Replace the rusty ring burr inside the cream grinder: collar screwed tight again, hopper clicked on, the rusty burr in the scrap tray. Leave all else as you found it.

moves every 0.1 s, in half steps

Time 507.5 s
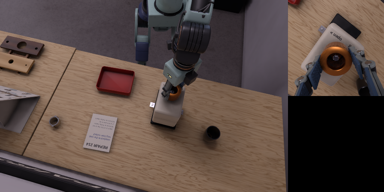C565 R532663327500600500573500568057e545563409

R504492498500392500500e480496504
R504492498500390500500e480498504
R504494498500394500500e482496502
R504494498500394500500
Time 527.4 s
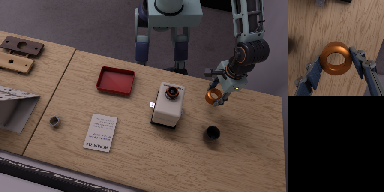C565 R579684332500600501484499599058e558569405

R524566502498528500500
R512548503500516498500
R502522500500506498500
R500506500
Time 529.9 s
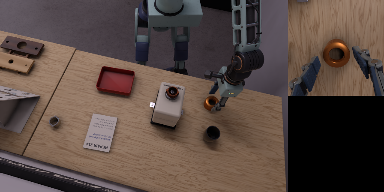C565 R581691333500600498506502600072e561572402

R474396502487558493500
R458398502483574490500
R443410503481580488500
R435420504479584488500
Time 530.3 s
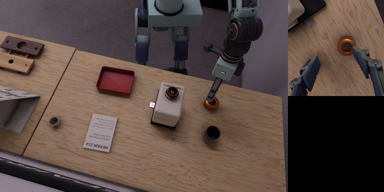C565 R571670333503598483558512581072e555560419

R427428503479586486500
R421436503477586484500
R415444502477584484500
R410450499478582482500
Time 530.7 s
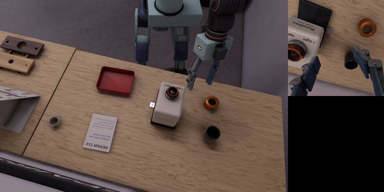C565 R554656334498594465596512527072e546553435

R406460497478576482500
R404472495479568484500
R421490490483554488500
R447508485489534493500
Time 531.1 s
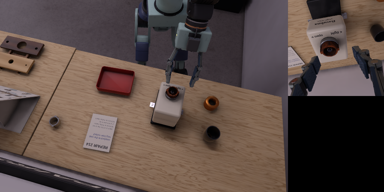C565 R535651332490589455598501481072e539551443

R471514487494518497500
R489510493498508500500
hold
hold
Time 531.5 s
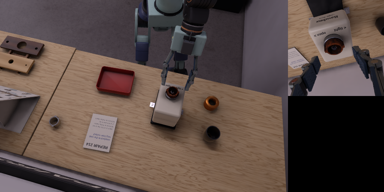C565 R533653331488588454597500476072e540551442

R497520492500496500489
R494538481500492500500
R492538479
R495526485e518506476
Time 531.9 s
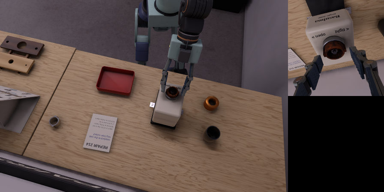C565 R532660328490588454598500479061e543553436

R499512494e513504487
Re504500496
hold
hold
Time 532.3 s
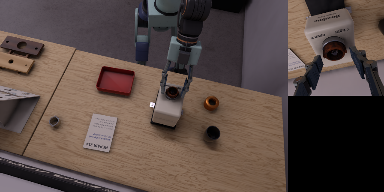C565 R532661327490588454598500479061e544553434

R500500500500498500479
hold
hold
hold
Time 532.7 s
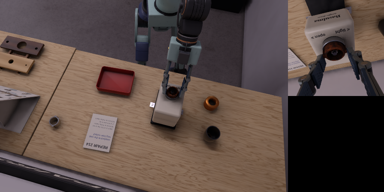C565 R532661327490588454598500480048e544553435

hold
hold
R500498500
R500482500
R500464500
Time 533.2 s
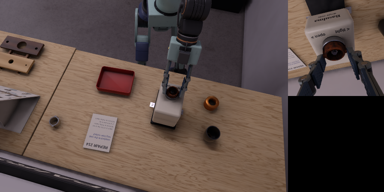C565 R532659327490588454598500480048e544553435

R496456504500502500500
R485460509
R460474522500506500500
R432492538500510500500
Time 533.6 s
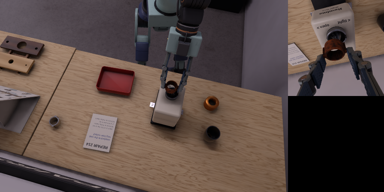C565 R527651330489588454597500477048e540551441

R419510545500510500500
R415522548500512500500
R415530546500514500500
R417534546500516500500
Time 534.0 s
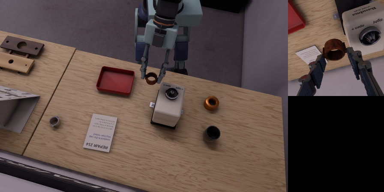C565 R509655340486588454595500469048e534551447

R417540546502516500500
R419542545502516502500
R422548543500516502500
R422552543500516502500
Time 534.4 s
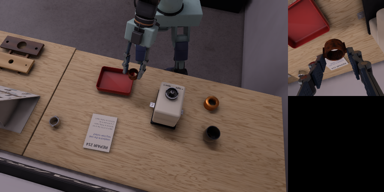C565 R492665349480588457591500458048e534551445

R424558543502516500500
R432560538502514500500
R443566531500512502500
R460562522500510502500
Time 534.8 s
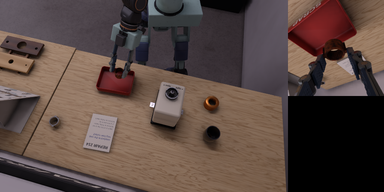C565 R478678357476588459586500449048e532553434

R474550516
R487536509502504500500
R496516504
hold
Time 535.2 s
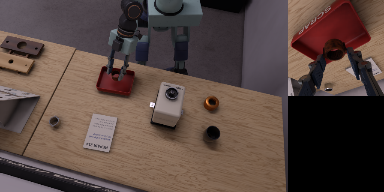C565 R474686359474588461584501446048e526555429

hold
hold
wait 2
R500512500
R500528500
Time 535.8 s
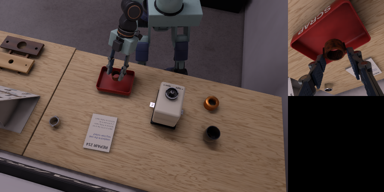C565 R474687359474588460584501446048e524555429

R498536502
R500536502e429514503
R502538500e427518503
R500530500e446516501
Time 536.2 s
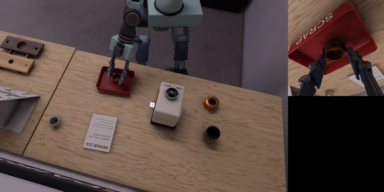C565 R474696359474588461584501446048e511558428

R502518498e466512499
R502508498e484506500
Re494502499
hold
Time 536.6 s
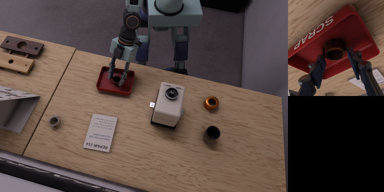C565 R474698359474588460584500446048e506560428

hold
R500500500
hold
hold
hold
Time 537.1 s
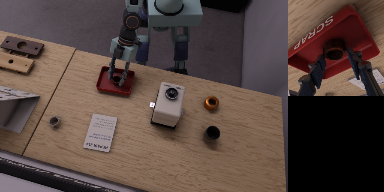C565 R474698359474588460584500446048e506559428

R500500500500500500520
hold
hold
hold
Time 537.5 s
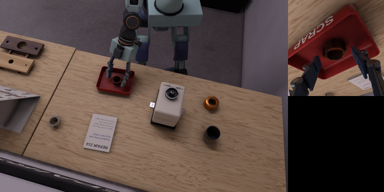C565 R474698359474588460584500446068e506559428

hold
R504482504
R507460511
R501456506
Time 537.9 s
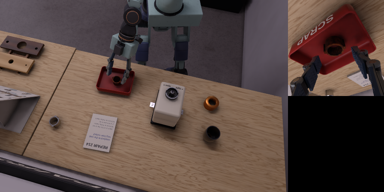C565 R475692360474588460584500446068e512557430

R490466495
R483474488500502500500
R477474484
R449472465498506502500
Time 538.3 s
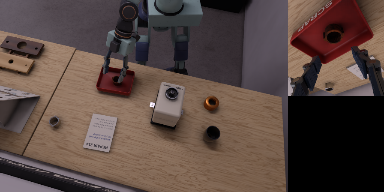C565 R471686357474588460584500445068e524555427

R423474446498508502500
R412482435498510504500
R414486432496508504500
R414490432496508504500
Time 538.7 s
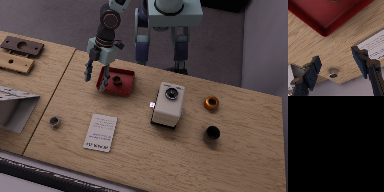C565 R452682343470587460580500440068e524561414

R412494433496510504500
R414498432495510506500
R412502431493510505500
R412506431494510503500
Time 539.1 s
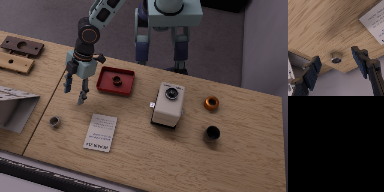C565 R433682328465585460576500435068e518571400

R414512432496510504500
R420518434496508504500
R429522443496506504500
R451526461
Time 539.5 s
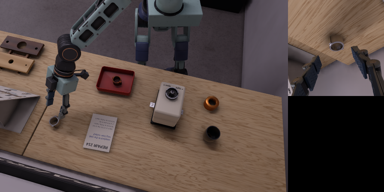C565 R417686315462584461572500431068e510586388

R470526475
R487516489
R496504498498502502500
hold
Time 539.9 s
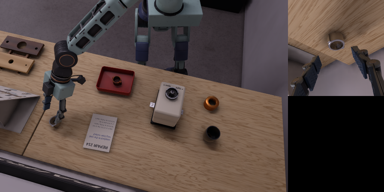C565 R415689313461583460572500430068e507591385

hold
R499518494500498500496
R497534488
R490544481500498500500
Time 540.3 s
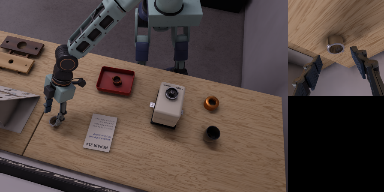C565 R414693311461583460572500431064e506593384

R486540481
R487532485
R491520491
R496508496
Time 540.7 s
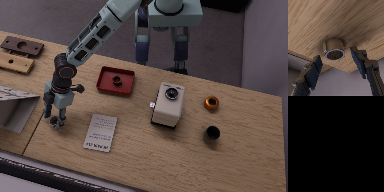C565 R412699308461583460572500431064e502600382

hold
hold
hold
R500500500500500500466
hold
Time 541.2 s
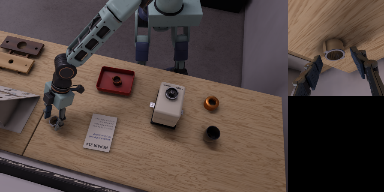C565 R412699308461583460572500431058e502600382

hold
hold
hold
hold
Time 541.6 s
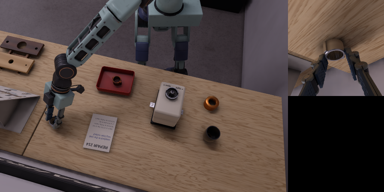C565 R412700308461583460572500431040e502600382

R504484500500498500500
R508458501500494500500e513476507
R528434505500488500500
R557428510500482500500
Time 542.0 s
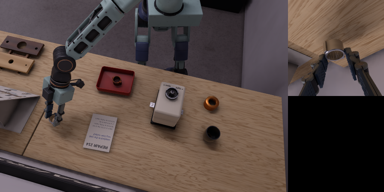C565 R416690309464583457577500436040e505594384

R579432514500476500500
R589438515500470498500
R595446515502466498500
R599450516502466500500
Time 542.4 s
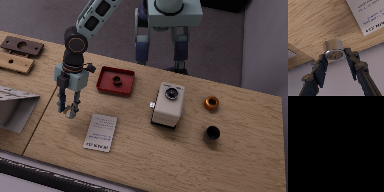C565 R436677312474583450589500455040e511577396

R603454514502464500500
R601456516502462498500
R603458516500460498500e521458554
R605460516500458498500
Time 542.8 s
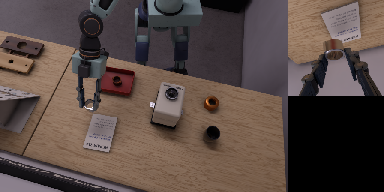C565 R458667316489583445598501481040e516565409

R607464516502458498500
R605464518502458498500
R607464516500458498500
R605466516500460500500
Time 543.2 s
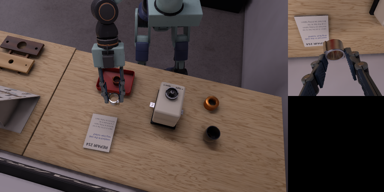C565 R481659319506583444599501512040e521559420

R605470516500460500500
R609470518502460498500
R605472518502462498500
R605474518500466498500
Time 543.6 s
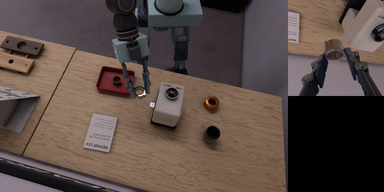C565 R504653323522583449592500540040e525555427

R609478516500468498500
R607482518500470500500
R599490516500474500500
R585500514500478500500
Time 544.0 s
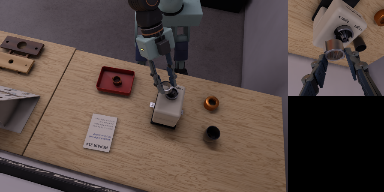C565 R526650327532583454582501558040e530553433

R557514510500486498500
R528526505500492498500
R506526501
hold
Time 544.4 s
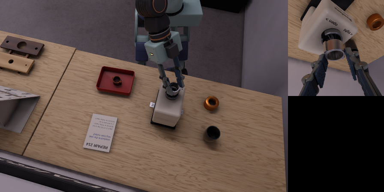C565 R532654328535583456578500562040e530553432

hold
hold
R500502500
R500508500500502500500
R500510500
